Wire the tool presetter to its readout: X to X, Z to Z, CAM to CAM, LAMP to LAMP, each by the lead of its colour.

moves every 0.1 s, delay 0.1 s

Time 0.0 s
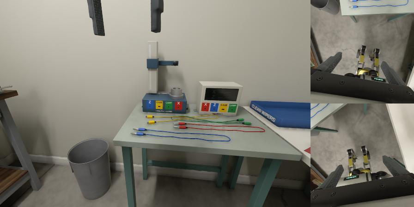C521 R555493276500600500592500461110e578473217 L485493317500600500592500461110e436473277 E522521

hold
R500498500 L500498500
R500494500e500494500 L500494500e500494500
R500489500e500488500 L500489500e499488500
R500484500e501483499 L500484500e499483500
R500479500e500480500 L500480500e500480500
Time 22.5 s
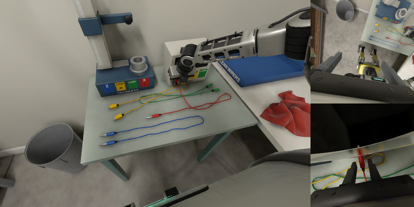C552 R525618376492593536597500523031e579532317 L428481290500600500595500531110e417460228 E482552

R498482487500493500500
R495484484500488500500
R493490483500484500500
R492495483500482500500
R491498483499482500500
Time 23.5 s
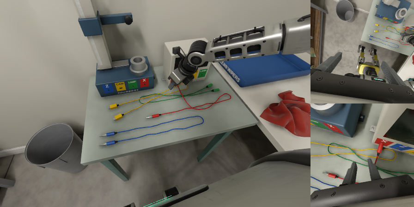C552 R518610359474593527571500571031e588527313 L428481290500600500595500531110e417460228 E482552

R492500483500482500500
R492500484500482500500
R492500484500481500500
R491500483500481500500
R492501482499481500500
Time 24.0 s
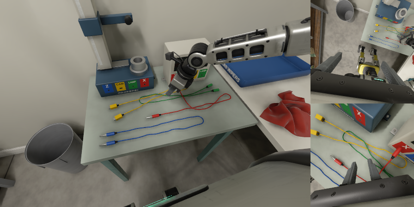C552 R514610350466593516542499591031e590527312 L428481290500600500595500531110e417460228 E482552

R492501483499481500500
R492502483500481500500e497499501
R492502483500481500500
R492502484500482500500
R493504483500482500500
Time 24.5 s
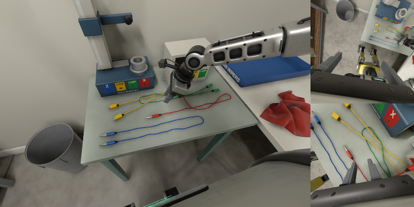C552 R509611341463593503507500600031e589528312 L428481290500600500595500531110e417460228 E482552

R493504483500481500500
R493504483500482500500
R494503487500486500500
R496502491500490500500
R498501496500495500500
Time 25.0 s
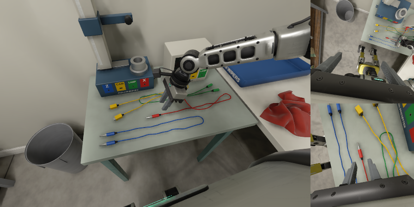C552 R506612333464593492477500597031e586530314 L428481290500600500595500531110e417460228 E482552

hold
R500500500
hold
R500501500
R498507499
R495514498
R491522498500499500500e488507506
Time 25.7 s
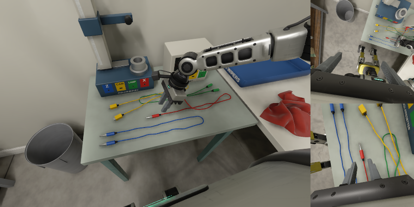C552 R505615332464593490474500597031e585531314 L428481290500600500595500531110e417460228 E482552

R489526498e484511507
R491524497e485510506
R493519497e489508504
R495513499e493508502
R497509499e496506501
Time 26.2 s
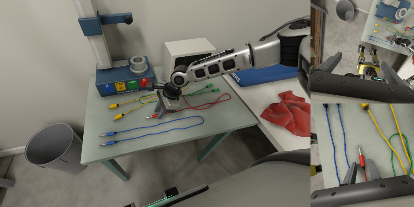C552 R500626330464593490473500596031e578536317 L428481290500600500595500531110e417460228 E482552

R498505500
R499503500
R499501500
hold
R499501500500500500469
hold
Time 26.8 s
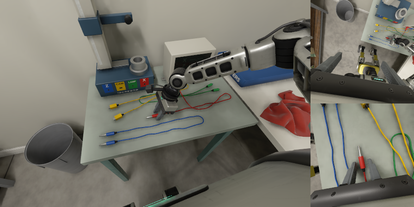C552 R499628330464593490473500596031e576538318 L428480290500600500595500531110e417460228 E482552

hold
hold
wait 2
R500495499
R500487500500501500500
R499478502500504500500
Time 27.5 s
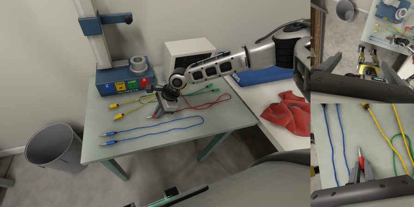C552 R499627330464593490473500596012e577537318 L428480290500600500595500531110e417460228 E482552

R498473503500507500500
R497472504500511500500
R496474506500516500500e504483499
R496479507499518500500e503486500
R496485507499518500500e500489500
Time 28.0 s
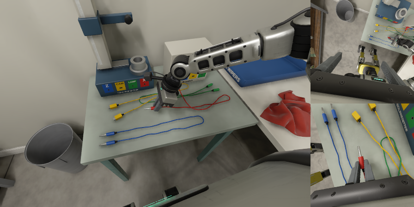C552 R498614332463593497491500600012e580530317 L428481290500600500595500531110e417460228 E482552

R496490507500518500500e500493500
R496493506501518500500e498493501
R497497506500518500500
R496498506500518501500
R497500506500518500500
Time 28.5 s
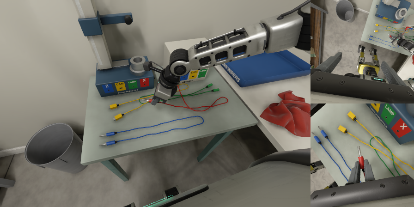C552 R496609336464593509524500597012e579526317 L428481290500600500595500531110e417460228 E482552

R497500507500518500500
R497500507500518500500
R497500506500518500500
R497500506500518500500e492501503
R497501506500518500500e489500504
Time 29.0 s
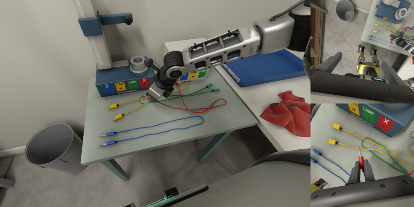C552 R494609339469593521555500583012e576527319 L428481290500600500595500531110e417460228 E482552

R497501506500518500500
R497501506500518500500
R497502507500518500500
R497502507500518500500
R497503507500518500500
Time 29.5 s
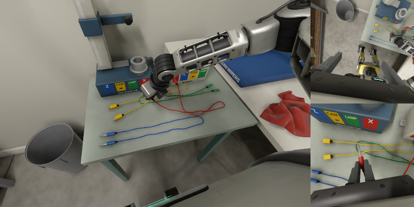C552 R493610343478593530580500560012e570529321 L428481290500600500595500531110e417460228 E482552

R497503507500518500500
R496505507500518500500e486504503
R496508509500517500500e485504503
R496515513500513500500e485510502
R496521515500508500500e487514501
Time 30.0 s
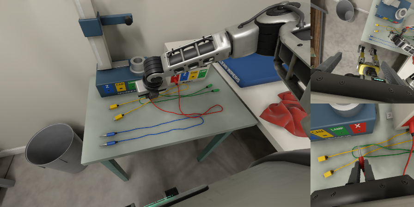C552 R491612347489593536595500530012e562532322 L428481290500600500595500531110e417460228 E482552

R496516516e488509501
R497509513
R498503508
hold
hold
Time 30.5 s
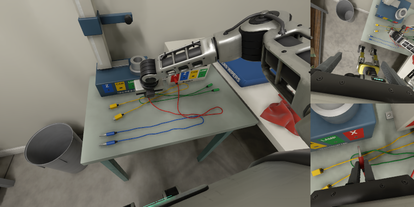C552 R489619354491593536597500523012e557536323 L428480290500600500595500531110e417460228 E482552

hold
hold
R499499506
R498498511
R497499511
R497500510
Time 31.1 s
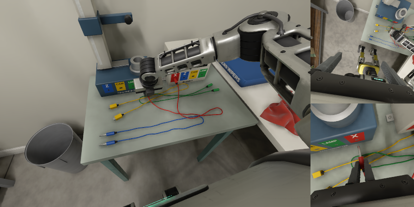C552 R488618356491593536597500523012e557536323 L428481290500600500595500531110e417460228 E482552

R498500508
R499500506
R499500504
R499500504
R498500507
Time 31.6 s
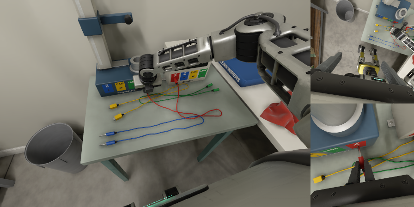C552 R487618360491593536597500523012e555536323 L428481290500600500595500531110e417460228 E482552

R497500511
R497500513
R497500514501501500500
R496499517502501501500
R496498519503500501500
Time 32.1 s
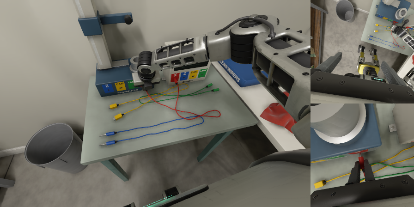C552 R486619365492593536597500523012e552538323 L428481290500600500595500531110e417460228 E482552

R496498518504500501500
R497497516505500501500e496497500
hold
R497497515
R499498509503500501500
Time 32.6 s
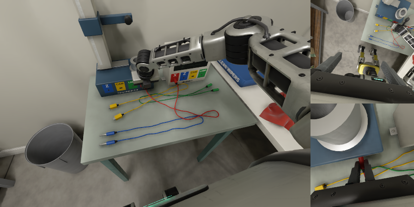C552 R485619368492593536597499523012e550538323 L428480290500600500595500531110e417460229 E482552

R500499502501500501500
R501499499
R501499498500500501500
hold
hold
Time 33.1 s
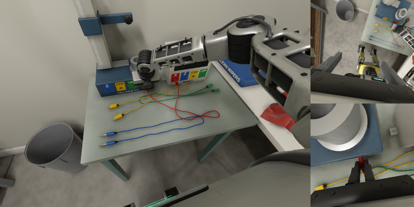C553 R486619367491593537597500523012e552538323 L428481290500600500595500531110e417460228 E482552

hold
R501499498500500499518
hold
hold
hold
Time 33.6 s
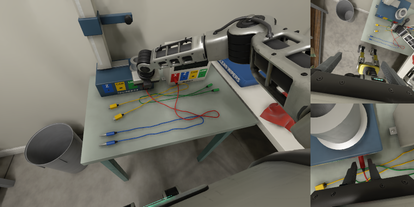C552 R486618367492593536597500523030e551538323 L428481290500600500595500531110e417460228 E482552

R501496498
R501488494500499500500
R500482488500496500500
R498482480500491500500
R495486476500486500500e511488500
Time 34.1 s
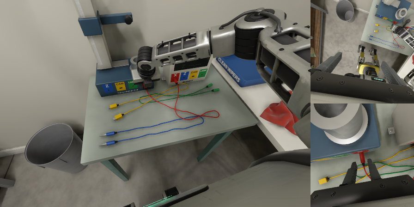C552 R486613363490593536596500527030e554535323 L428481290500600500595500531110e417460228 E482552

R493492474500482500500e508489500
R492497473500481500500e509495499
R492499473499481500500e509499499
R493499474499481500500e505497500
R493499474500481500500 Le501502501
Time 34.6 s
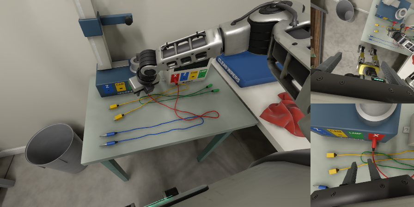C552 R482610349479593531582500558030e559531323 L428481290500600500595500531110e417460228 E482552

R492497474500481500500
R493498473500481500500
R493499473499481500500
R493498474500481500500
R493498473500482500500
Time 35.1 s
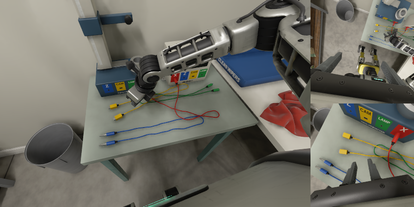C552 R478609334469593521556500583030e561529322 L428481290500600500595500531110e417460228 E482552

R493499473500482500500
R493499473500481500500
R493498473499481500500
R494498473499481500500
R494498473500481500500e494494501
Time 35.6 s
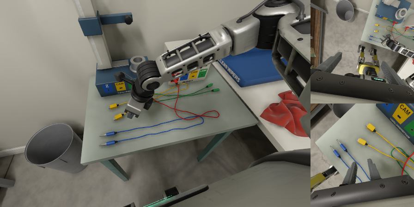C552 R474608319464593509524500597030e560528323 L428481290500600500595500531110e417460228 E482552

R494499473500481500500
R493499473500481500500
R495499476500484500500
R496498482500488500500
R498499490500493500500
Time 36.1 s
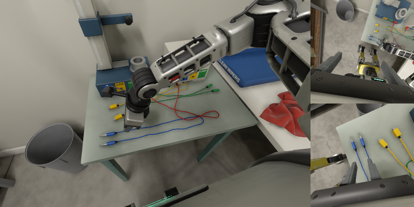C552 R471608306463593497491500600030e556527323 L428481290500600500595500531110e417460228 E482552

R499499496500497500500
hold
R500500500
hold
B499500505
B499500518
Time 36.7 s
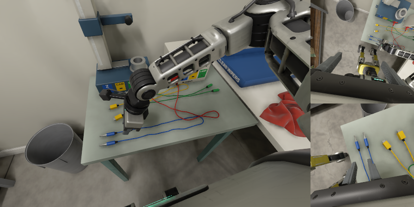C552 R471607304463593495486500599030e555527323 L428481290500600500595500531110e417460228 E482552

B500500531
R499500499 B501500534
R499500500 L499500500 B500500525
hold
hold
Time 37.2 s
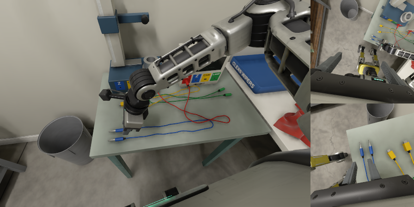C553 R471607304463593495486500599030e555527323 L428481290500600500595500531110e417460228 E482552

hold
hold
R500500500
hold
hold
R496509499
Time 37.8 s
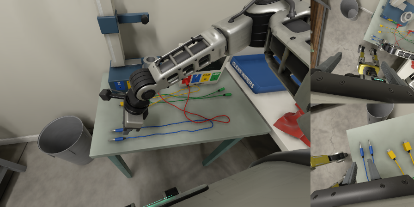C552 R471607304463593495486500599030e555527323 L428481290500600500595500531110e417460228 E482552

R492519499
R488530498
R486536498
R487534498
R490526499
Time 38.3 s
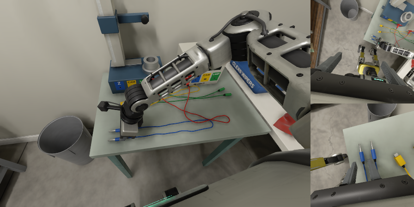C552 R465621303463593495486500599030e548536323 L428481290500600500595500531110e417460228 E482552

R493518499
R495512499e491507498
R497507500e495503499
R498504500e497503499
Re499500500
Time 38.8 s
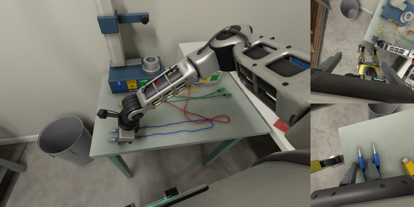C552 R462629303463593495486500599030e543542322 L428481290500600500595500531110e417460228 E482552

hold
hold
R500501500500500500470
hold
hold
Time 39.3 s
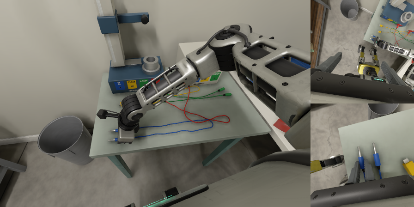C552 R462629303463593495486500599013e543542322 L428481290500600500595500531110e417460228 E482552

R500501500
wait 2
R500494500
R500486501500501500500
R499477504500504500500
R499472507500508500500
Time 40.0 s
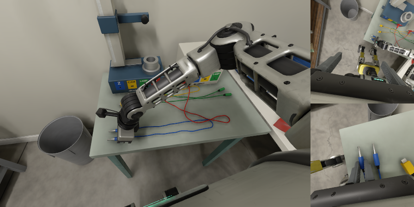C552 R462626303463593495487500599012e543540322 L428481290500600500595500531110e417460228 E482552

R498472511499513500500
R497474515499517500500
R497479516500519500500
R497485516501519500500e500491501
R497490516500519500500e496494500
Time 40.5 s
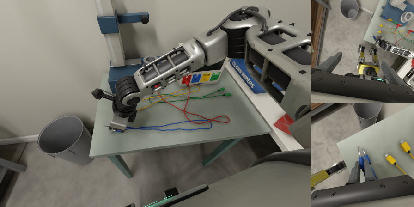C552 R461612309463593504512500599012e546534323 L428481290500600500595500531110e417460228 E482552

R497494516500519500500
R498498515500519500500
R498500515500519500500
R498500515501519500500
R498500515501518500500
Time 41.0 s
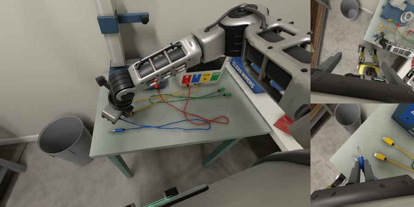C552 R460609318467593517547500588012e544533323 L428481290500600500595500531110e417460228 E482552

R499500515500518500500
R499500515500519500500
R498501515500519500500e492500499
R498501515500519500500
R499501516500519500500
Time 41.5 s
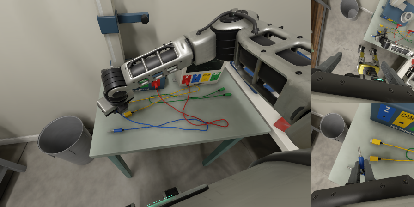C552 R459609326475593528575500566012e540535322 L428481290500600500595500531110e417460228 E482552

R499502517500519500500
R498503518501519500500
R498503518501519500500
R498505518500519500500
R498508519500518500500
